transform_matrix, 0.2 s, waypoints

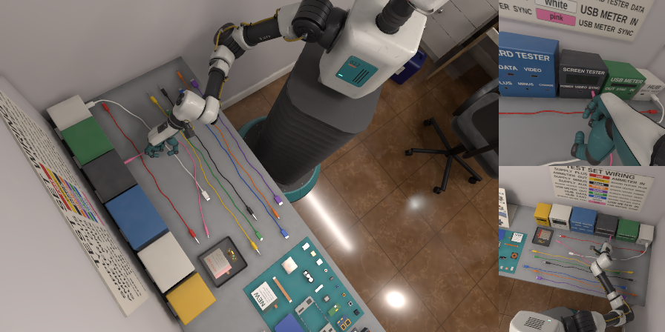R 465 -442 63, 34 25 -91, 59 -81 0, 15, tips 17 26 106, 17 68 107, 7 44 74, -10 40 66, -22 39 59. Base. Camera 749 -211 1118, -34 5 -94, -39 90 18
matrix: 0.732 0.590 0.342 0.465 0.535 -0.808 0.248 -0.442 0.422 0.002 -0.906 0.063; gripper: 0.015; thumb: 0.017 0.026 0.106; index: 0.017 0.068 0.107; middle: 0.007 0.044 0.074; ring: -0.010 0.040 0.066; little: -0.022 0.039 0.059
base: 0.000 0.000 0.000

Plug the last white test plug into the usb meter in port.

matrix: 0.628 0.721 0.294 0.478 0.654 -0.693 0.304 -0.400 0.423 0.002 -0.906 0.063; thumb: 0.016 0.026 0.106; middle: 0.007 0.044 0.073; little: -0.021 0.039 0.059
